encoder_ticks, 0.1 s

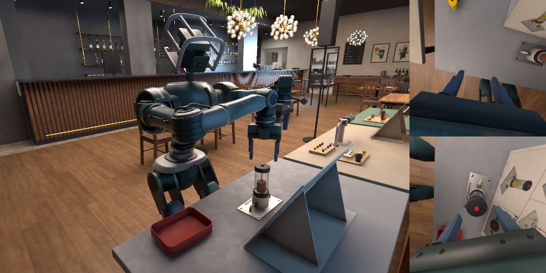R joints 91 17 -81 98 -88 99 144, 418 -9 204, 1 0 -100, 89 46 1, 75. L joints 98 69 -79 127 -77 103 -121, 343 270 240, 0 0 -100, -1 -100 0, 60. Torso joints 402. Base. Camera 812 -697 512, -68 68 -29, 71 70 -2
3084,2238,1124,3164,1042,3171,3691,75,3162,2832,1143,3488,1175,3215,670,60,402,0,0,2048

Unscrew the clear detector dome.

3054,2239,1101,3170,1015,3145,3812,68,3162,2831,1143,3488,1175,3215,670,60,402,0,0,2048
